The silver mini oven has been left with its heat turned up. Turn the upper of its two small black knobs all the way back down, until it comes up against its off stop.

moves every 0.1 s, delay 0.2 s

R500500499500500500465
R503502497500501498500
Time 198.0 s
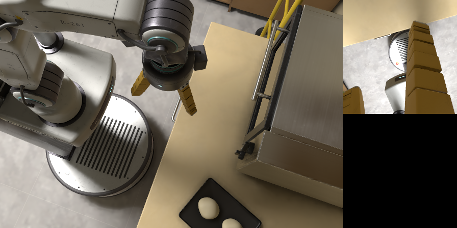C574 R502653309500600500466500406101e437598321

R508505494499502495500
R513508491499503491500
R518511489498503487500
R521514488497504484500
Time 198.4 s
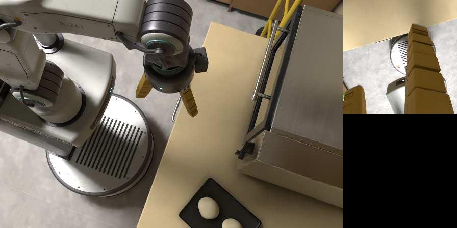C574 R505655307506600499464501407089e436598320

R523515487497505483500
R523516486497505482500
R523516486497505481500
R522516486497505481500
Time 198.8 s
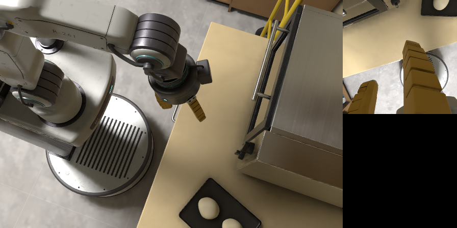C574 R514662302529595493459506409066e432597321

R522515487497505481500
R521516487498505481500
R519516488498505481500
R518516489498505481500
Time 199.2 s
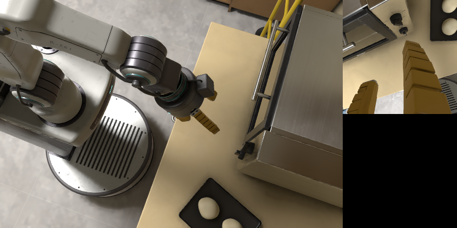C574 R523669297553584486455514412066e430597321

R517516489498504481500
R517516490498504481500
R516516490499504481500
R515515491499504481500
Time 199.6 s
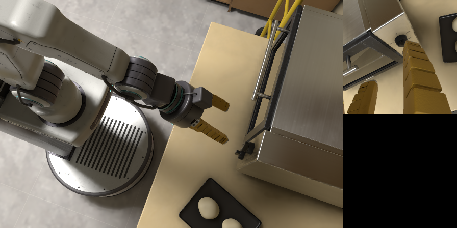C574 R531676293573566480454524414066e434597320

R513515491499504481500
R512515492499503481500
R511515493499503481500
R510514494499502480500
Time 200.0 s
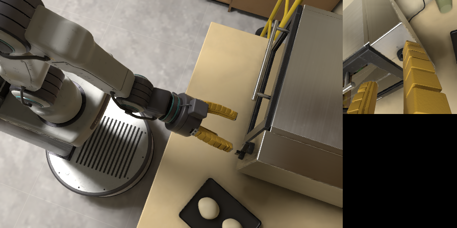C574 R536682290586544475458535416066e447601316

R509514494499502480500
R507513495500502481500
R505512497500501483500
R503509498500501486500
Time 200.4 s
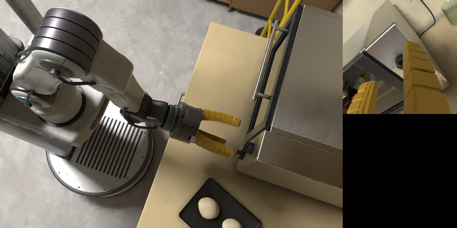C574 R540689288594519472466545417066e468613309

R502507498500500489500
R501505498500500492500
R500503499499500494500
R500501499
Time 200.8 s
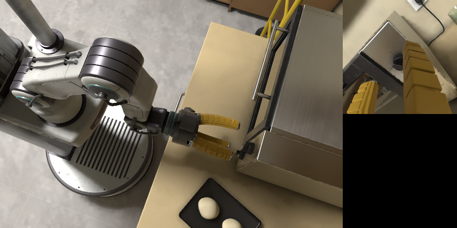C574 R541693287596503471473550417066e480624305

hold
hold
hold
hold
hold
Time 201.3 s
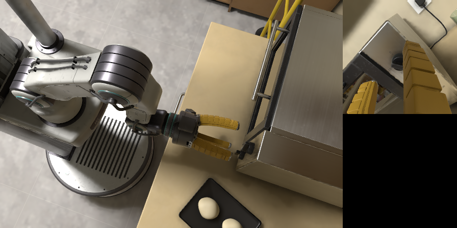C574 R541693287596500471475550417066e481626305

R500500499
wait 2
R501500498501500499475
R506500497
R512500495500500500500
R516499494
R517499493
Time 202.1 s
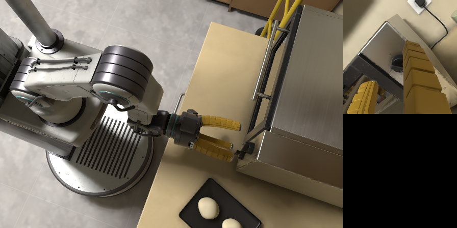C574 R544693286596500471475550417066e482627305

R515500494500500500500
R512500495
R508500496
R505499497
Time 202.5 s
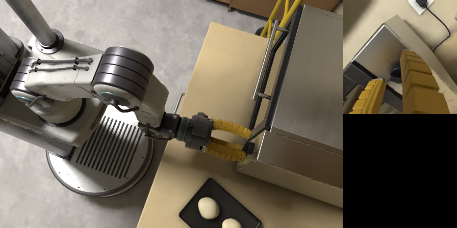C574 R550693284596500471475550417043e482627304

hold
hold
R499500499500500500470
hold
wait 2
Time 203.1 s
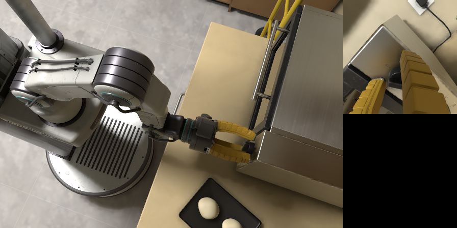C574 R551693283596500471475550417043e482627304

hold
hold
R500500499
hold
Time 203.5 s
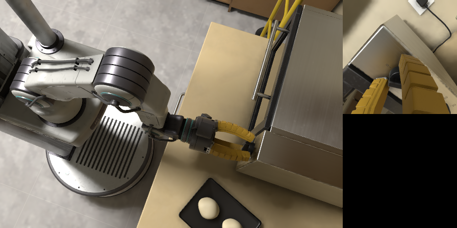C574 R551693283596500471475550417029e482627304

hold
hold
hold
R501500498490500503500
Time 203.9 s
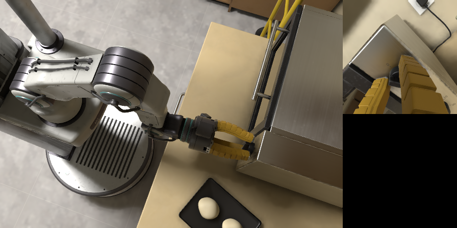C574 R551693284596500471475550417027e482627304

R501500498478500506500
R501500498466500510500
R501500498457500512500
R501500498453501514500
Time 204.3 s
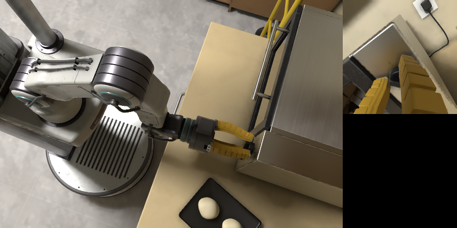C574 R551693284596500471472523407027e482627304

R501500498452501514500
R501500498452501514500
R501500498452500514500
R501500498452500514500
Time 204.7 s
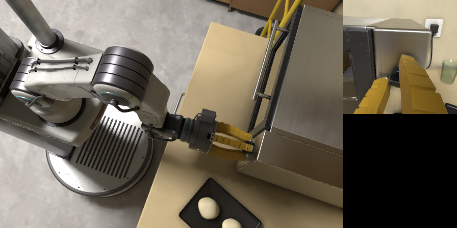C574 R551692284596500471474453416027e482627304

R501500498452500513500
R501500498452500513500
R501500498452500514500
R501500498452501514500
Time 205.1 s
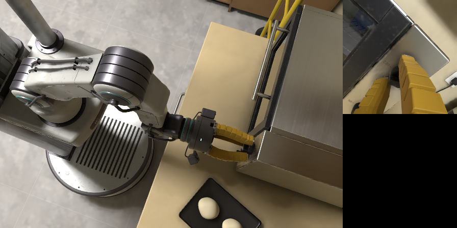C574 R551692284596500471489407466027e482627304

R501501498453500513500
R501500498459500511500
R501500498466500510500
R501500498475500507500
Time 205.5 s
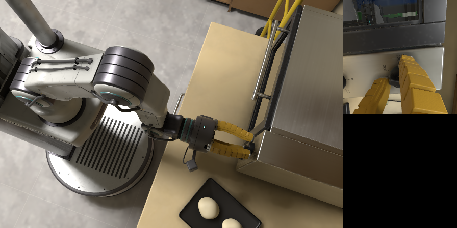C574 R551692284596499471509405530027e482627304

R501500498483500505500
R501500498491500502500
R501500498495500501500
hold
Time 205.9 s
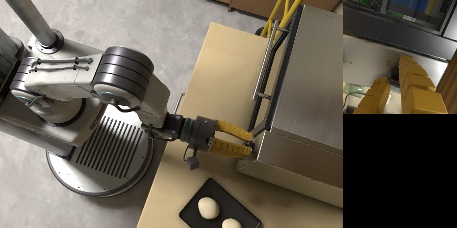C574 R551693284596500471516417553027e482627304

hold
R501500498499500501515
hold
hold
hold
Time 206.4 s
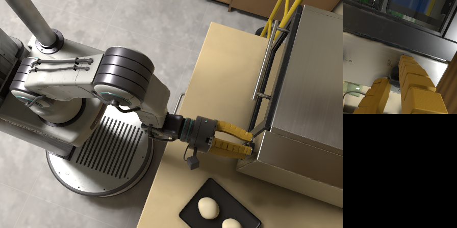C574 R551693284596500471516417554027e482627304

hold
R500500499499500500500
R499500499499500500527
R494500501
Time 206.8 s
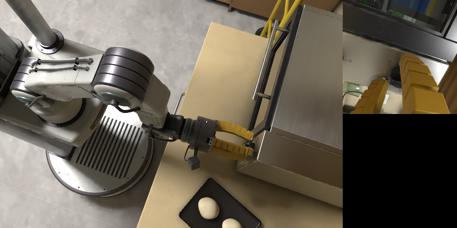C574 R551693283596500471517418554039e482627304

R487500504
R479499507
R476498508501500501500
R479491507502500505500
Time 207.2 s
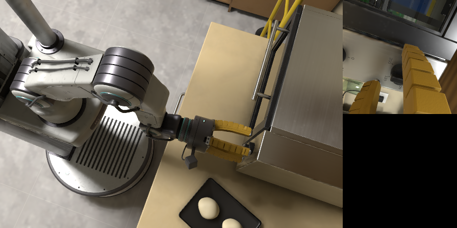C574 R548693285596500471517418555066e482626305

R485483505503500509500
R489479504503500511500
R491479503504500512500
R490480503504500512500
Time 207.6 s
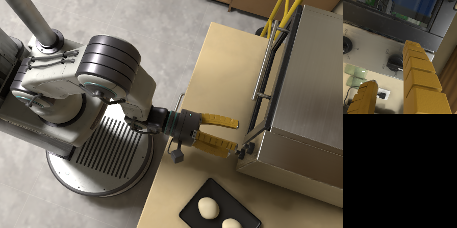C574 R540688288595509471524418552067e470614308

R489482503503500511500
R490488503502500508500
R493492502501500505500
R496497501501500503500
